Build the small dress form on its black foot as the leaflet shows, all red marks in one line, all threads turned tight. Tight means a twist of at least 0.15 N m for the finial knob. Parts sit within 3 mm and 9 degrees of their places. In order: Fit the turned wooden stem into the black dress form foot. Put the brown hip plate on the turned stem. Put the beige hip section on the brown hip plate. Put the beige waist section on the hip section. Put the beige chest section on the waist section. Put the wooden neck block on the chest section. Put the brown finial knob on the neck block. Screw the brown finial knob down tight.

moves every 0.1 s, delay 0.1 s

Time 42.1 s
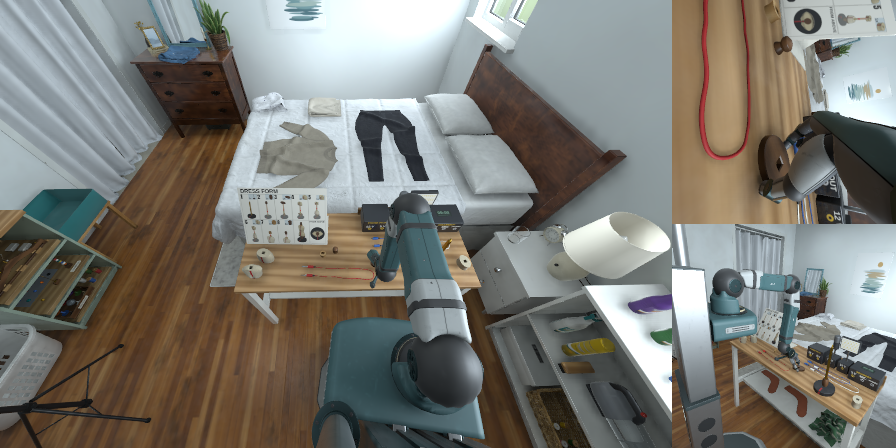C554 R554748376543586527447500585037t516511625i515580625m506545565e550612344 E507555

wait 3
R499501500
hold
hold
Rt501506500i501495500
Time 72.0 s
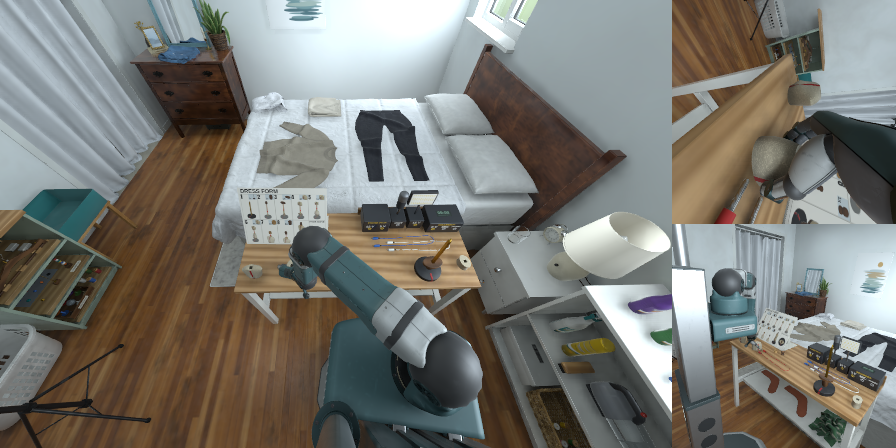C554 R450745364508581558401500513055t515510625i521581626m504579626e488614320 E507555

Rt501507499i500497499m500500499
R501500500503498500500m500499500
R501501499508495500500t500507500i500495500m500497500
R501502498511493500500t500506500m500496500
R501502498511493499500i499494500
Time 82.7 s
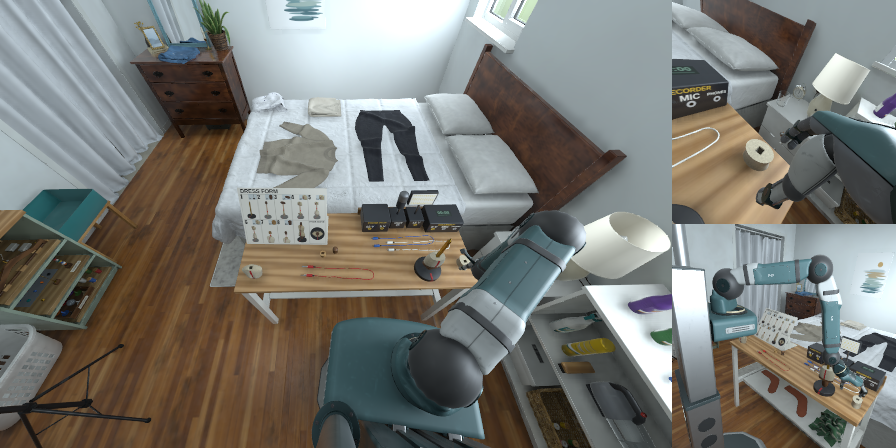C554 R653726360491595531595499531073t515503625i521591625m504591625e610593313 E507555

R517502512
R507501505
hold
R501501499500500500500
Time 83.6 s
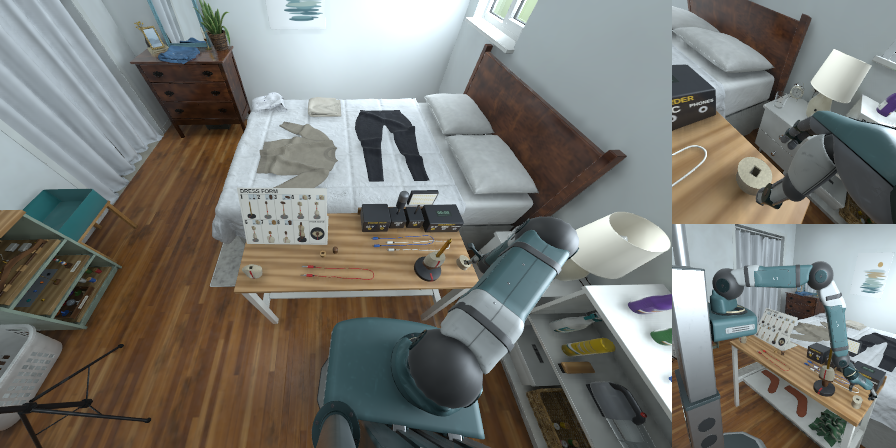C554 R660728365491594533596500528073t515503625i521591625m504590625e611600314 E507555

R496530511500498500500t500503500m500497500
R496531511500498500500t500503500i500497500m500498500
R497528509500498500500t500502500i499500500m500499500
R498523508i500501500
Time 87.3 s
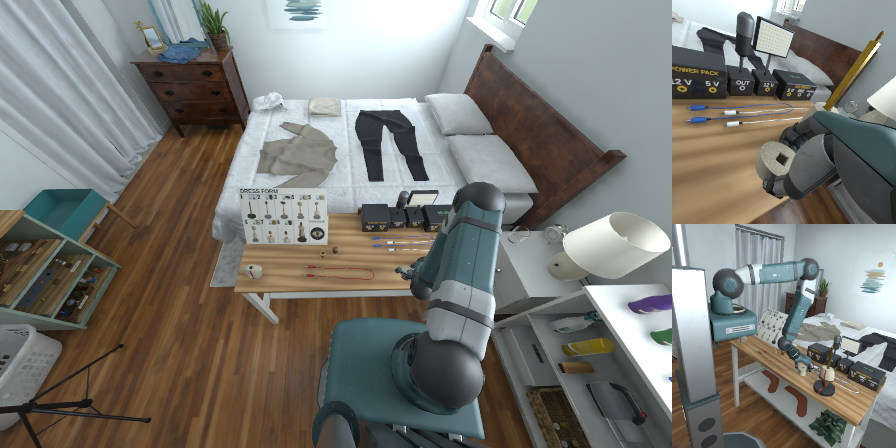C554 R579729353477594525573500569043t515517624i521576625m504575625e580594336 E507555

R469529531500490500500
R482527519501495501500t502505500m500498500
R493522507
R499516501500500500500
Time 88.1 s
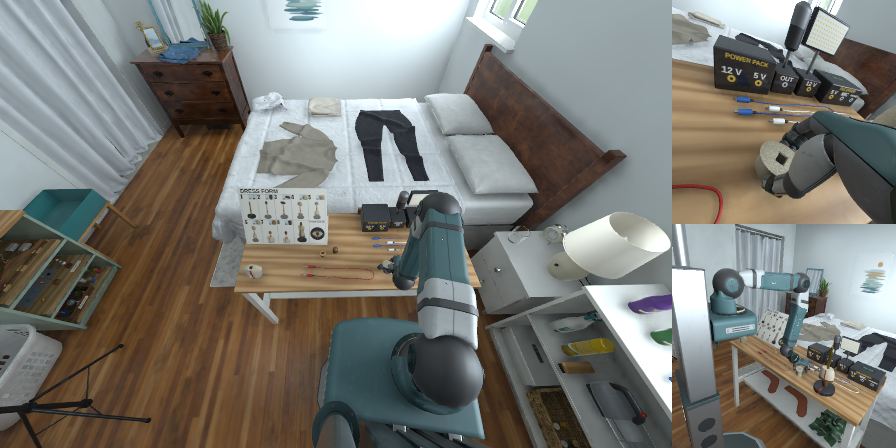C554 R565745366473594521561500579043t517517624i521576625m504575625e567609341 E507555

Rt499505499m500498499
hold
hold
hold
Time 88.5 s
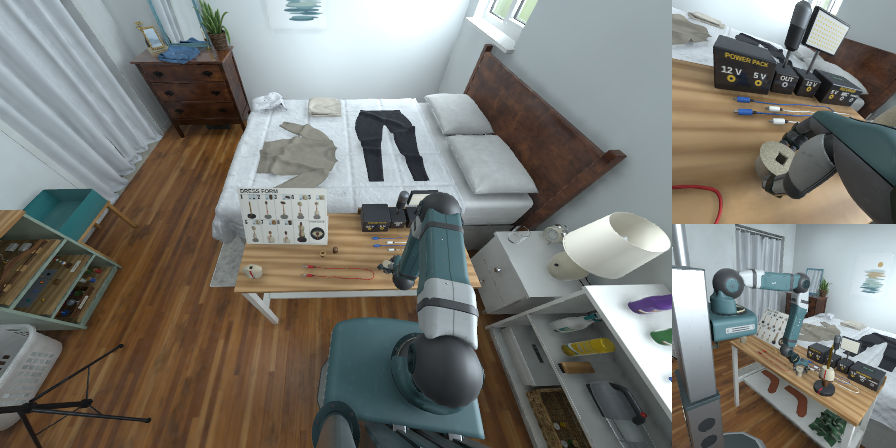C554 R565745366473594521561500579043t516517624i521576625m504575625e567609341 E507555

R500500499501501501500
R500501499504506504500
R501501498507511508500
R501502497511515511500
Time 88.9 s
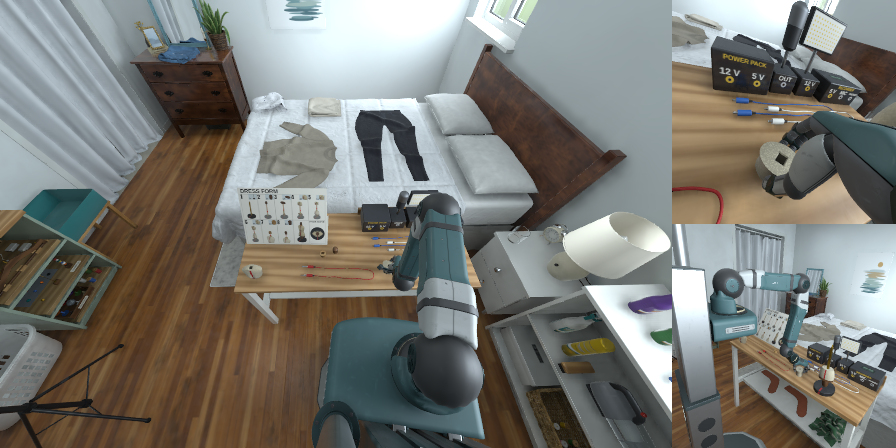C554 R565745366471592526566500575043t516517624i521575625m504575625e568611341 E507555

R501502496513516513500
R501503496515515513500
R501503497516514512500
R501503497515511511500
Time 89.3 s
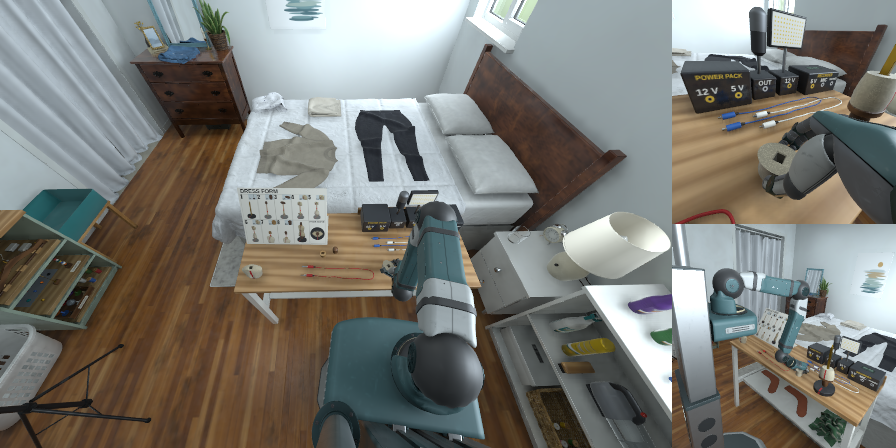C554 R565745365464581547579500561043t515517624i521576625m504575624e568619341 E507555

R501503498512508508500
R501502499507504504500
hold
hold
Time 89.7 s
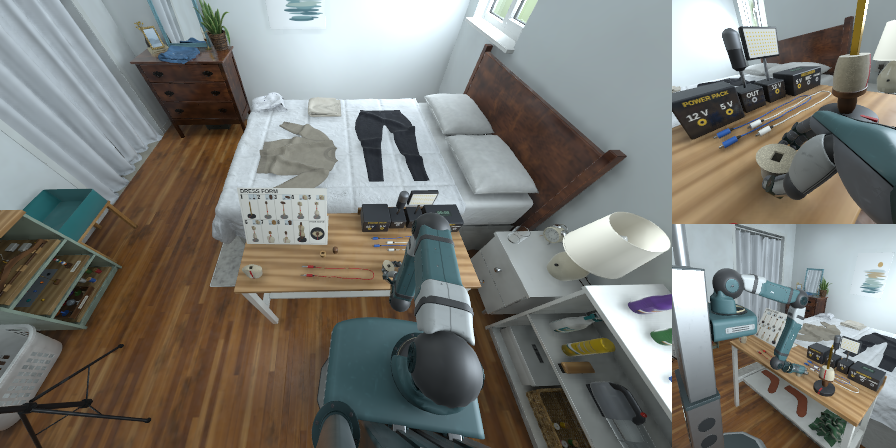C554 R565745365462567564586500551043t515517624i521576625m504575624e568628340 E507555

R500501500
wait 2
Rt500504500i499497500m500499500
Rt500501500i500499500
Rt500499500i500501500m500501500
Rt500497500i500503500m500503500
Rt500495500i500505500m500505500
Rt499483500i500516500m500517500
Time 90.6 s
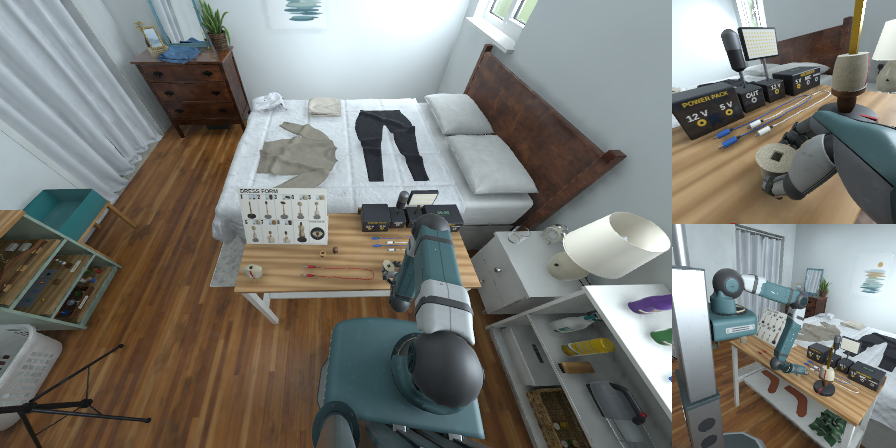C554 R565746365462567564586500551049t516514624i521578625m504578624e568629340 E507555

Rt499483500i500517500m500518501
Ri500513500
hold
hold
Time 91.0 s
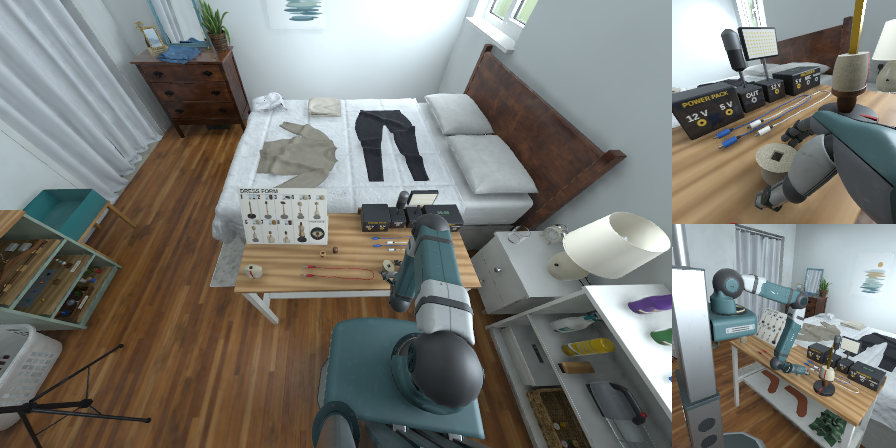C554 R565746365462567564586500551082t515498624i522595626m504595625e568629340 E507555

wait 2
R501498499500501501500
R505491492500502501500
R508483486500503499500
R509479486496500496500
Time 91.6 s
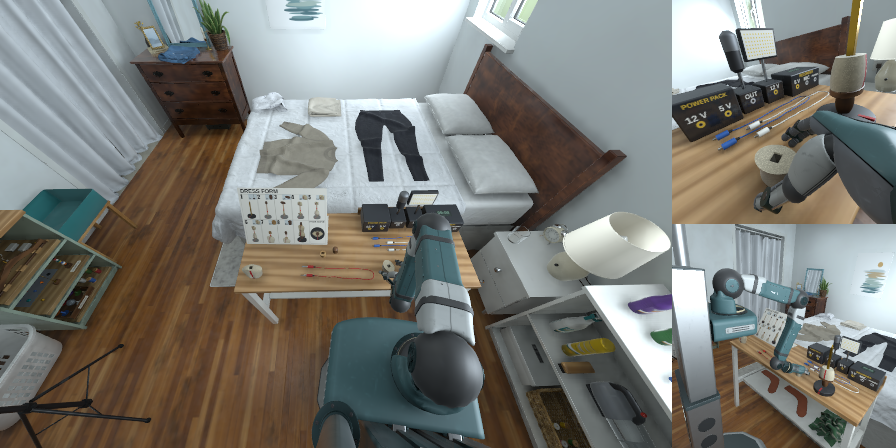C554 R567743363463566565587500549083t515497624i522596626m504596625e571626339 E507555

R507479491490496493500
R502486501485490489500
R497493510481484486500
R494497514481479484500
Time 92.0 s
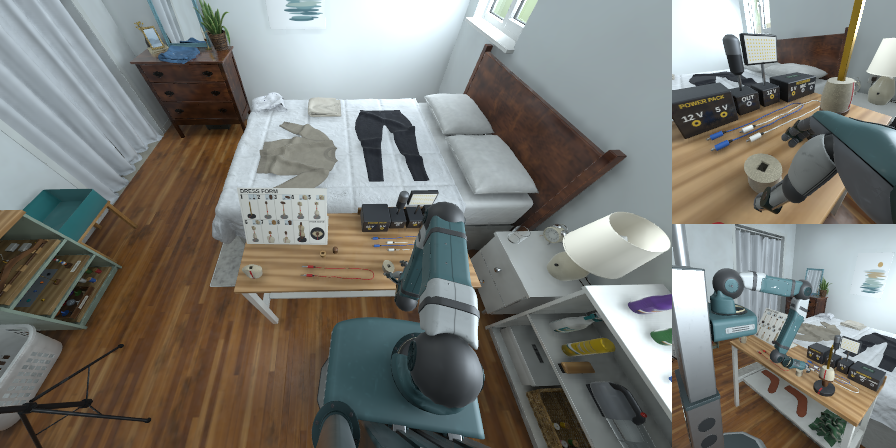C554 R569737360467580550582498558083t515497624i522596626m504596625e572610340 E507555

R494498513483477483500
R494498511485476483500
R493498509487475484500
R492498507490475483500
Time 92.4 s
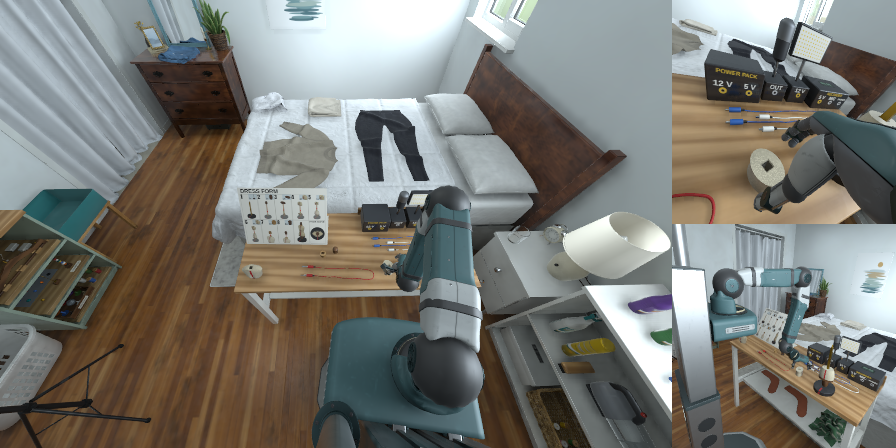C554 R567737364475595521561498579083t515497624i522596626m504596625e569601340 E507555

R492499505492474483500
R492500504494473482500
R492500503495473482500
R491500501497473482500
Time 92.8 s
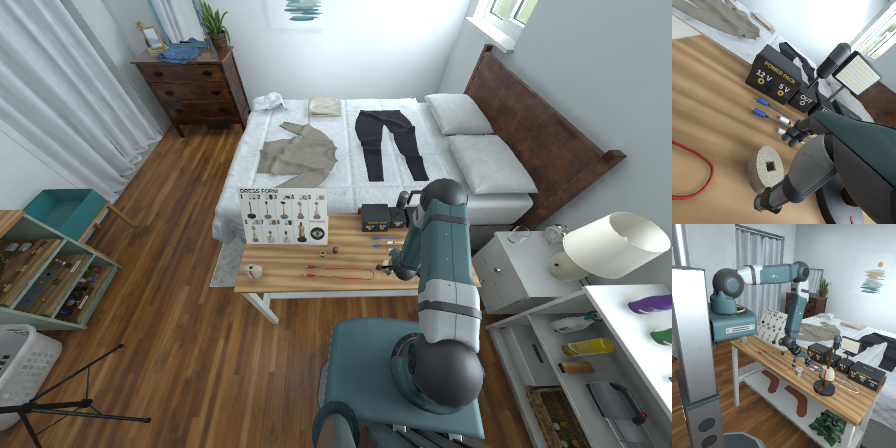C554 R565736366500600502521498598083t515497624i522596626m504596625e563596341 E507555

R491500498500473482500
R491501496502474481500
R491502495503474481500
R491502494505475480500
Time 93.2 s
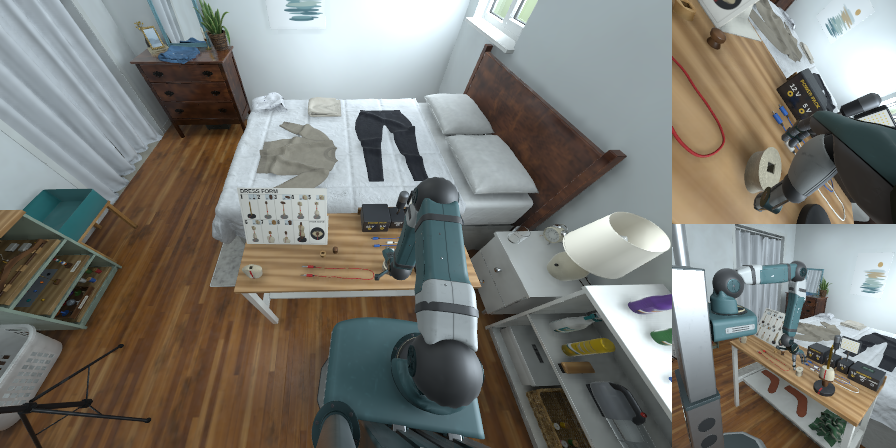C554 R563736365522597505486498599083t515497624i522596626m504596625e560597342 E507555

R491502492508476480500
R492503491510477479500
R494506492510480480500
R501512498507488486500
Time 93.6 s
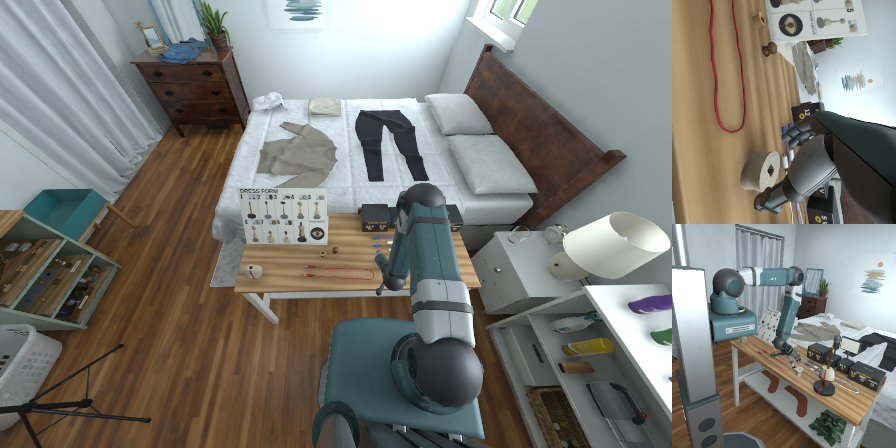C554 R560737363547583530448499585083t515497624i522596626m504596625e554607344 E507555

R509518505504497494500
R511518508501501498500
R509514506500502500500
R505507504
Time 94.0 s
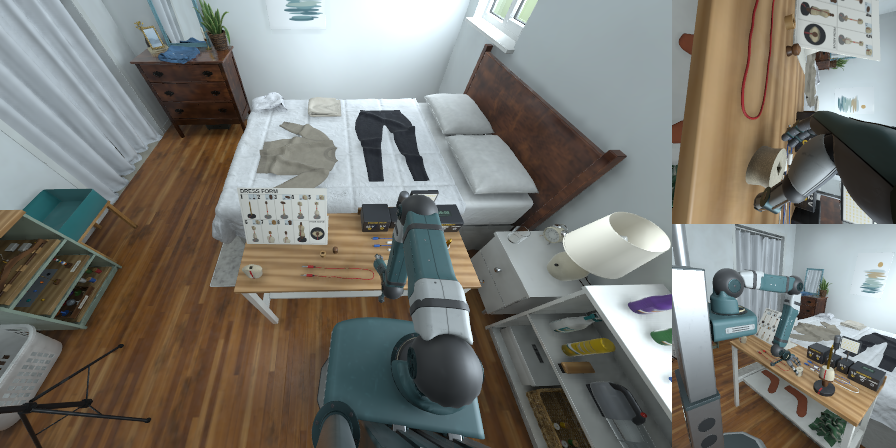C554 R563744365553577537443500582083t515497624i522596626m504596625e556615343 E507555

hold
R501500500500500500500
hold
hold
hold
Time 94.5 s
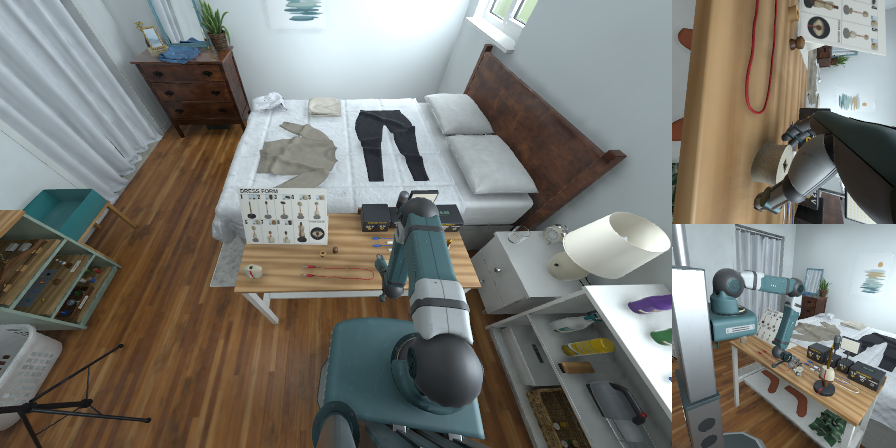C554 R564745365553577536444500583083t515497624i522596626m504596625e557616343 E507555

Rt500513500i500489500m500488500
hold
Rt500512500i500489500m500488500
Rt500501500i500499500m500500499
Rt500503500i500499500m500499499
Rt500505500
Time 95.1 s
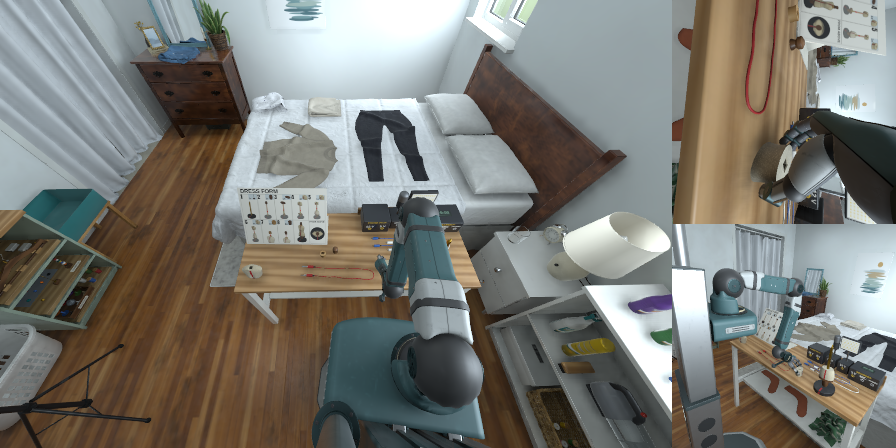C554 R564745365553577536444500583063t515508624i522585626m504586625e557616343 E507555

R500499501498503503500i499497500m500497500
R501499502494508509500t500505500m500497500
R502499502492513514500i500496500m500496500
R502498503492516517500
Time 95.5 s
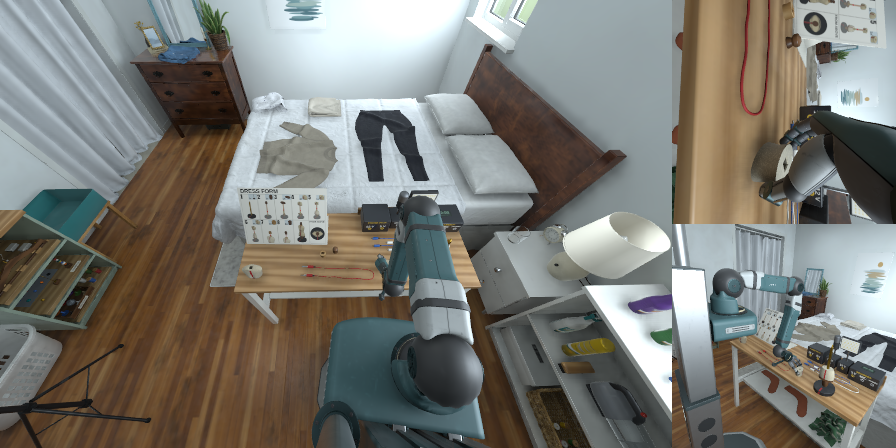C554 R564745365549583528450500587061t515509624i521585626m504585625e558611343 E507555

R502499503492518517500t501505500i500497500
R502499503493519517500
R502499502495520517500
R503500501497521517500
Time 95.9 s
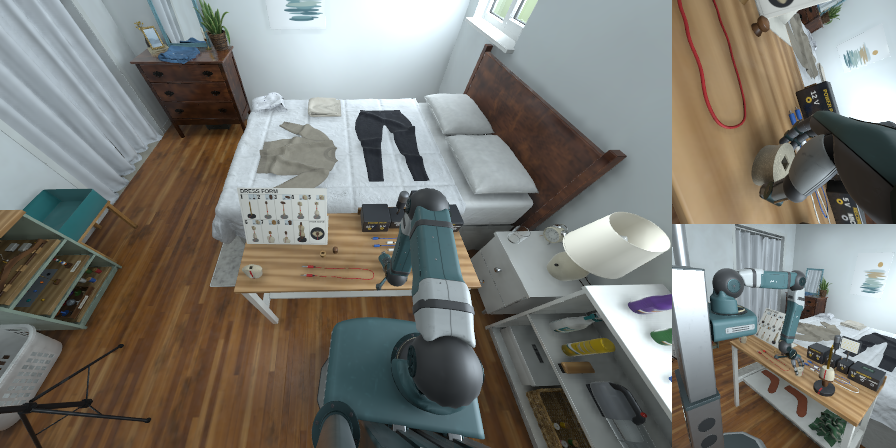C554 R564745366531595508475500597061t514509624i521584626m504585625e560605343 E507555

R503500501498522516500
R503500501499522516500
R503501501501522515500
R503501500502522515500
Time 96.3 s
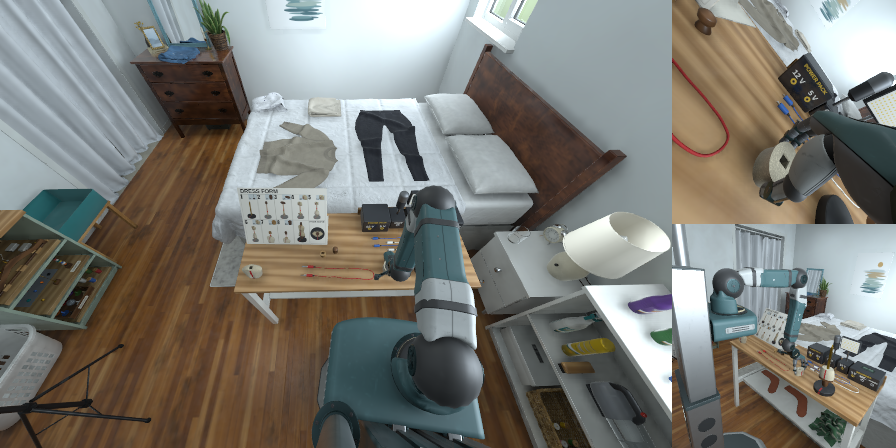C554 R564745366508600500508500600061t515509624i521584626m504585625e563604342 E507555

R503501499503522515500
R503501499504522515500
R503502499506521514500
R503502498507521514500
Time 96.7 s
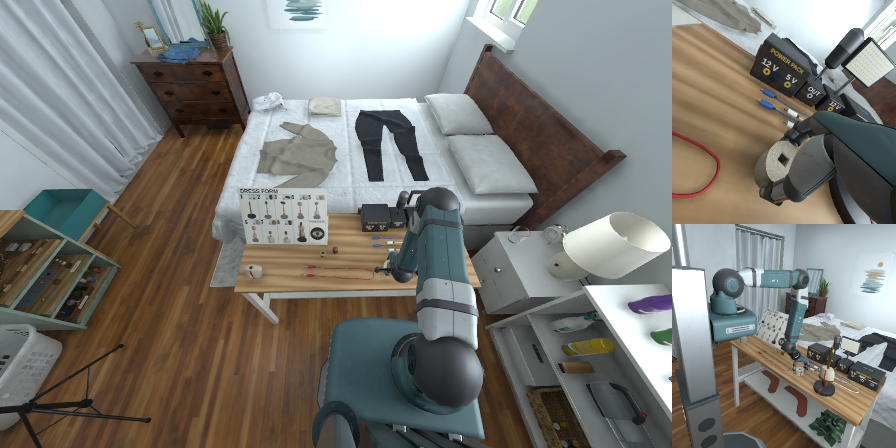C554 R565745366487599506539500592061t515509624i521584626m504584625e566606342 E507555

R502502497508521515500
R502502497510521515500
R502503497512520514500
R502503496514518514500
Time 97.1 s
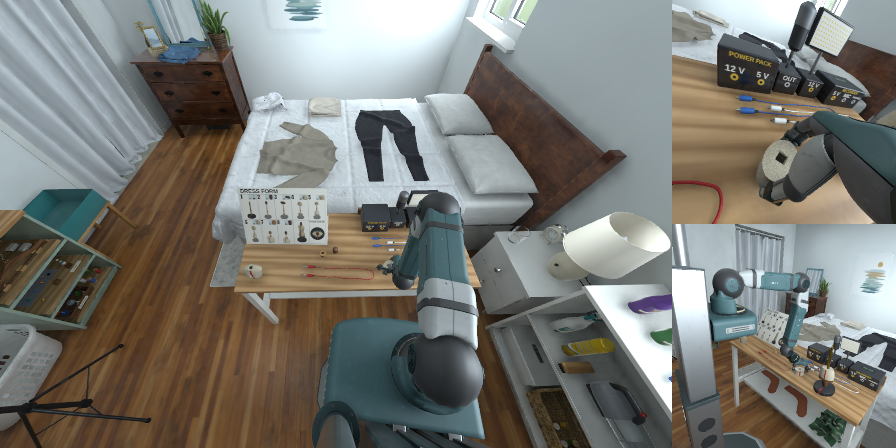C554 R565745366471592525565500576061t515509624i521584626m504584625e568612342 E507555

R501504496515517514500
R501504496517516514500
R501504496518514514500
R501505496520513513500
